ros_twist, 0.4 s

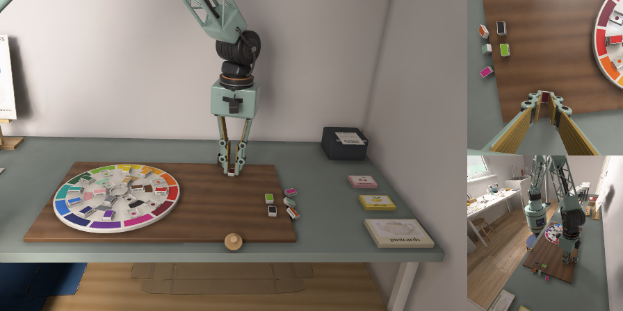R 865 -118 41, 0 0 -100, -43 90 0, 18. Base. Camera 68 -699 566, 72 53 -45, 61 -79 5

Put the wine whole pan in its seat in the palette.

twist: {linear: {x: 0.000, y: 0.000, z: 0.068}, angular: {x: 0.00, y: 0.00, z: 0.01}}
gripper: {position: 0.013}
cmd_vel: {linear: {x: 0.000, y: 0.000}, angular: {z: 0.000}}
